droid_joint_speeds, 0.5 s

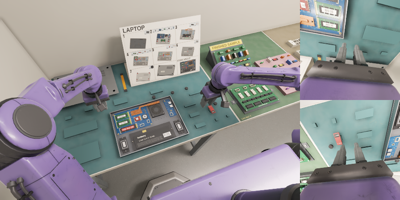R joints 111 64 64 125 -58 -95 87, 412 -229 61, 1 1 -100, -1 100 1, 28. L joints 138 20 17 95 -18 -60 39, 538 249 73, 1 0 -100, 0 100 0, 25. Torso joints 722. Base. Camera 123 174 712, 50 -19 -84, -33 -95 2

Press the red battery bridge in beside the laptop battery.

[-0.06, 0.13, -0.05, 0.00, -0.13, 0.06, -0.13, 0.70, 0.00, 0.00, 0.00, -0.01, 0.01, -0.02, 0.00, 0.74, 0.000, 0.000, 0.000, 0.000]
